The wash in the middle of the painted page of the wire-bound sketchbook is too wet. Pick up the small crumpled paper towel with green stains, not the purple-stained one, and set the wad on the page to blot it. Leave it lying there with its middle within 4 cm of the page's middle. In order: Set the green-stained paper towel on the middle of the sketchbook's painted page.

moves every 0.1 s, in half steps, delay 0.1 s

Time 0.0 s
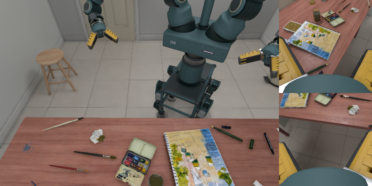C549 R453614425531554422406504466087e483526500 L602607370422537449453520586087e653512428

hold
R500506500 L500504500
R500518500e500518500 L500518500e500518500
R500536500e500536500 L500536500e500536500
R500550500e498548500 L500552500e501550496
R500552500e496548497 L500552500e500550492
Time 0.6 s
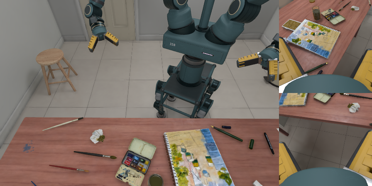C549 R453619425531554422406504466087e482530499 L602612370422537449454520586087e653516427

R500550500e496548497 L500550500e499548494
R500544500e500544500 L500544500e500544498
R500542500e500542500 L500542500e500544500
R500538500e502540502 L500538500e499540506
R500526500e507532504 L500526500e499532514
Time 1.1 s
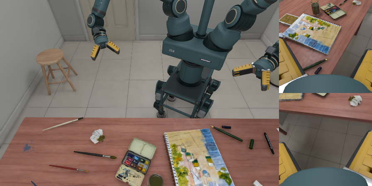C549 R453632425531554422406504466087e482541499 L602624370422537449454520586087e653528426

hold
hold
hold
hold
hold
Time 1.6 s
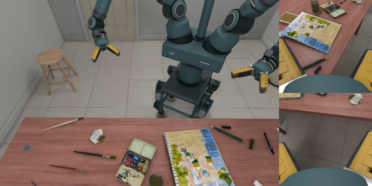C549 R453634425531554422406504466087e483545500 L602626370422537449454520586087e653532428

R497504473502508500500
R493510442504516499500
R493516413508524500500
R492520400510532500500
R492524398510536500500
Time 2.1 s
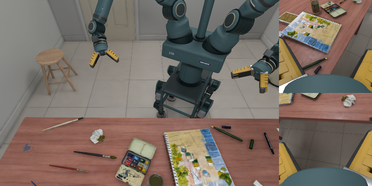C549 R452636412522557421403506478087e482547495 L602626370422537449453520586087e653532428

R492526398511538498500
R492528400511538498500
R493530405512538500478
R492532409512538500500
R492534411512538500500
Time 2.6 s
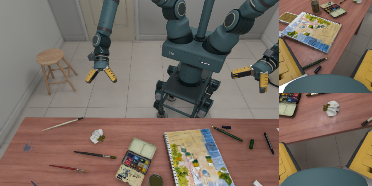C549 R450643387497565424401508510087e482553479 L602626370422537449453520586087e653532428

R492536411510540500500
R491540413510538500500e524544413
R491546413512538500500
R489546412512538500500e545558399
R489554414512540500500e535578407
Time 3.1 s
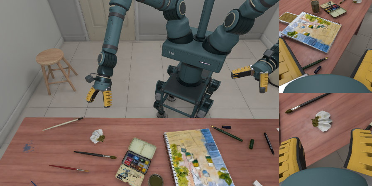C549 R449654365474572435409506542066e486564460 L602626370422537449453520586087e653531428

R487562414510538500500e530598414
R487568422510536502500e527610426
R489572433508532500500e528620434
R488568451506524501500
R489562465504516501500
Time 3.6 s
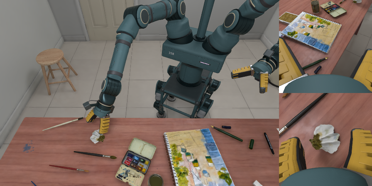C549 R446670346458577453427502568066e493589440 L602626370422537449453520586087e653532428

R490550480
R492540488500504500500
R493524494
hold
hold
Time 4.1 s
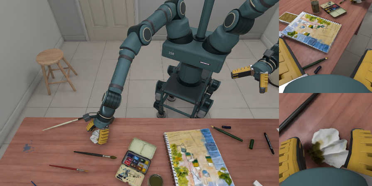C549 R444680341455578456430500572066e496608434 L602626370422537449453520586087e653532428

hold
R500502500500500500479
R500506500
R502512500
R502512500
R502512500
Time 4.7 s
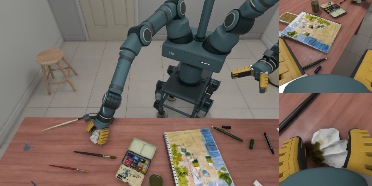C549 R444682342455578456430500572054e496609434 L602626370422537449454520586087e653532428

R500500500
hold
hold
hold
hold
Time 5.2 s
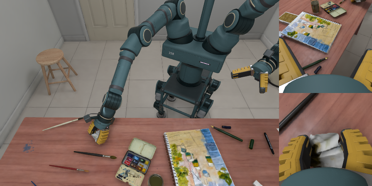C549 R444682341455578456430501572047e496610434 L602626370422537449454520586087e653532428

hold
R500502500500500500490
R502502500500500500490
R502502502500500500490
R502502502
R502502500502500500490
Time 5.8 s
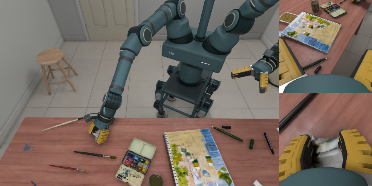C549 R445682342455578456430501572039e496609434 L602626370422537449454520586087e653532428

R500502500502500500490
R498502498500500500490
R496502499500500500490
R496502499500500502490
R498502500500500502490
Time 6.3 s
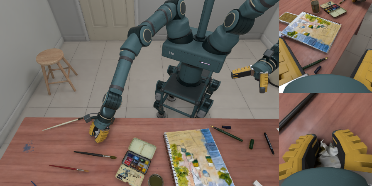C549 R444682342455578456430500572023e496610434 L602626370422537449454520586087e653532428

R500502498500500500490
R500504500500500500492
R500504500500500500493
hold
hold
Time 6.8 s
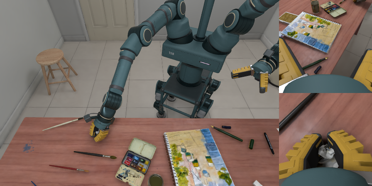C549 R444682342455577456430500572008e496609434 L602626370422537449454520586087e653532428

R507492497
R515474495
R535456489500498500500
R558448483500494500500
R580452477502488500500
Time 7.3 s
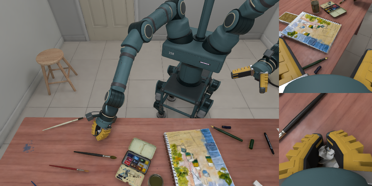C549 R449676340455578456430500571006e497604434 L602626370422537449454520586087e653532428

R595456472502484498500
R604464470502482498500
R606472470502480498500
R612478470502476498500
R608480469502476498500
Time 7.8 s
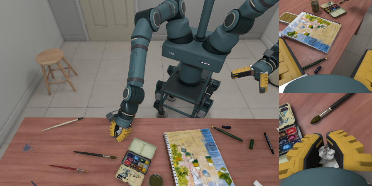C549 R474666333463579451420499559006e505590431 L602626370422537449454520586087e653532428

R610486469502476498500e542482486
R613490468502476498500
R610494469502476498500
R608496469502476498500
R613500468500474498500
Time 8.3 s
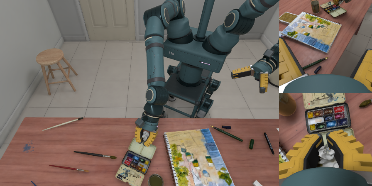C549 R502663325475580446409499541006e515586428 L602626370422537449453520586087e653532428

R613502468500476498500
R612508470500476498500
R610512469502478498500
R606518470502480500500
R600522471502482500500
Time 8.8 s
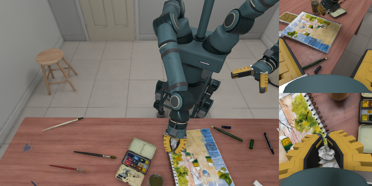C549 R531665317487581443402500521006e525592423 L602626370422537449453520586087e653532428

R589524475500486500500
R571528480
R556528485
R539530489500498500500
R522520492
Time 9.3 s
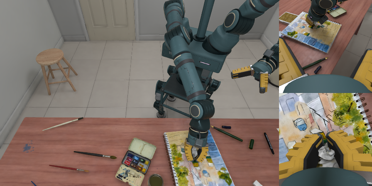C549 R550672312492581442401500514006e538605420 L602626370422537449453520586087e653532428

R509510496
hold
hold
hold
R500502500
R500508500
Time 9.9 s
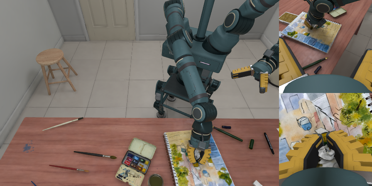C549 R552674312492581442401500513006e541609419 L602626370422537449454520586087e653532428

R500512500
R500512500
R500512500
R500512500
R500500500
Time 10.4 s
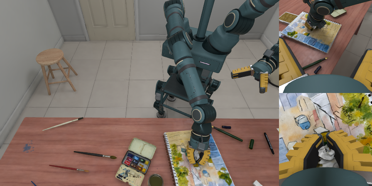C549 R552676312492581442401500513006e542611419 L602626370422537449454520586087e653532428

hold
hold
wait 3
R500500500500500500528
R500498500
R500494500
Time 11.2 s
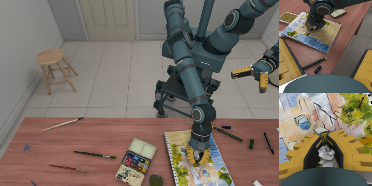C549 R552676312492581442401500513006e542611419 L602626370422537449454520586087e653532428

hold
R500494500
R500494500
R498490500500500500514
R500476502
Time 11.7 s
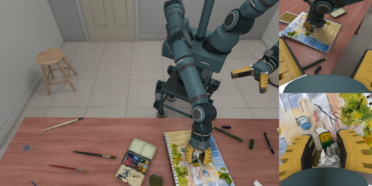C549 R552675312492581442401500513043e541610419 L602626370422537449454520586087e653532428

R501458506500500500536
R503434515
R505420526
R505418536
R506432542
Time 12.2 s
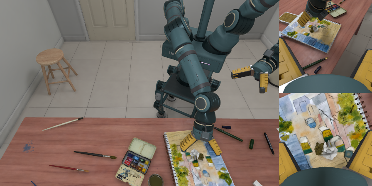C549 R553660315492581442401500513087e537596421 L602626370422537450454520586087e653532428

R502460529
R502486513
hold
hold
hold
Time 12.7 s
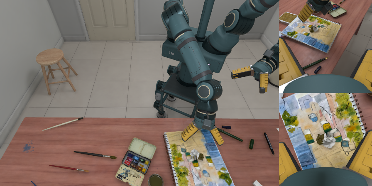C549 R553653320492581442401500513087e534583424 L602626370422537449454520586087e653532428

hold
hold
hold
hold
hold
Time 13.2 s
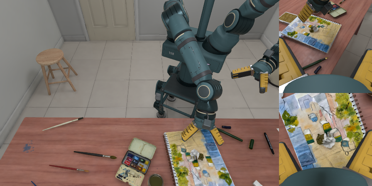C549 R553653320492581442401500513087e534583424 L602626370422537449454520586087e653532428

hold
hold
hold
hold
hold
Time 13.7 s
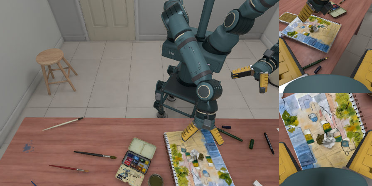C549 R553653320492581442401500513087e534583424 L602626370422537449454520586087e653532428

done
